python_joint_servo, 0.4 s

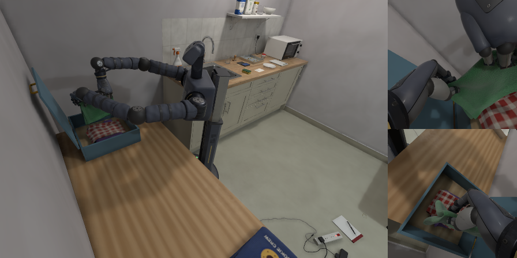R joints 103 4 -90 43 114 -97 -76, 613 -34 1053, 17 -32 -93, -44 82 -36, 5, tips 12 32 125, 22 50 125, 5 53 126, -13 48 122, -27 49 110. L joints 93 21 -84 51 118 -46 -36, 742 43 1054, 20 -29 -93, -53 77 -36, 3, tips 18 -34 125, 22 -53 126, 4 -51 127, -13 -48 122, -28 -49 110. Torso joints 640. Base. Camera 253 1101 1690, -16 -77 -62, -99 13 9
right.servo_j([1.801, 0.075, -1.573, 0.754, 1.991, -1.689, -1.334])
right.gripper.move(0.005)
right.move_thumb(0.012, 0.032, 0.125)
right.move_index(0.022, 0.050, 0.125)
right.move_middle(0.005, 0.053, 0.126)
right.move_ring(-0.013, 0.048, 0.122)
right.move_little(-0.027, 0.049, 0.110)
left.servo_j([1.624, 0.373, -1.461, 0.898, 2.058, -0.812, -0.632])
left.gripper.move(0.003)
left.move_thumb(0.018, -0.034, 0.125)
left.move_index(0.022, -0.053, 0.126)
left.move_middle(0.004, -0.051, 0.127)
left.move_ring(-0.013, -0.048, 0.122)
left.move_little(-0.028, -0.049, 0.110)
torso.move(0.640)
base.move(0.000, 0.000, 0.000)

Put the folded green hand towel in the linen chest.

right.servo_j([1.785, 0.084, -1.609, 0.794, 1.928, -1.663, -1.328])
right.gripper.move(0.000)
right.move_thumb(0.022, 0.080, 0.099)
right.move_index(0.018, 0.025, 0.112)
right.move_middle(0.005, 0.037, 0.118)
right.move_ring(-0.013, 0.047, 0.122)
left.servo_j([1.541, 0.372, -1.407, 0.915, 2.067, -0.714, -0.701])
left.gripper.move(0.000)
left.move_thumb(0.021, -0.080, 0.098)
left.move_index(0.018, -0.024, 0.111)
left.move_middle(0.005, -0.036, 0.118)
left.move_ring(-0.013, -0.047, 0.122)
base.move(0.000, 0.000, -0.001)
